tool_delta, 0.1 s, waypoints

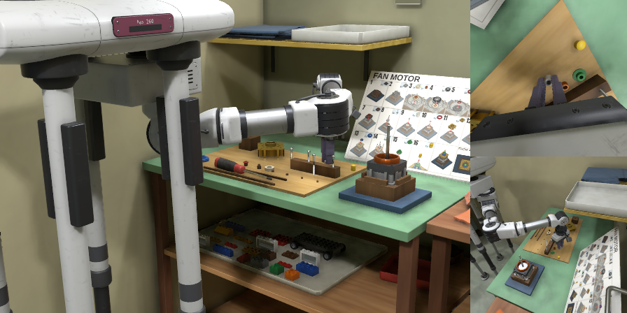R 263 495 1725, 0 100 -1, 36 -1 -93, 14. Base. Camera 1309, -1 27 96, 100 2 0

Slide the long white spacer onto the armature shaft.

R500500497500501500486 B500501500
